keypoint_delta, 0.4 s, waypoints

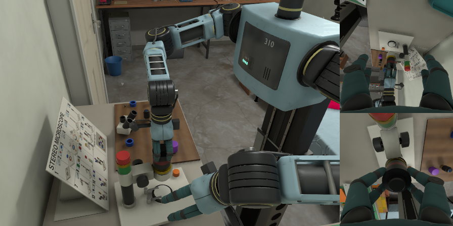R -19 572 580, 0 100 2, -15 -2 99, 40, tips 20 -27 130, 19 29 131, -19 29 131, -19 -28 130. L 63 464 337, -25 84 49, -89 0 -46, 112, tips 19 66 131, 19 -66 131, -19 -66 131, -19 66 131. Base. Camera 811, 1 59 81, 100 -1 0

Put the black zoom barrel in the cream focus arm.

R501509500497500514501501486t499523492i502460481m502460481r502538483 L500500500 B500500500
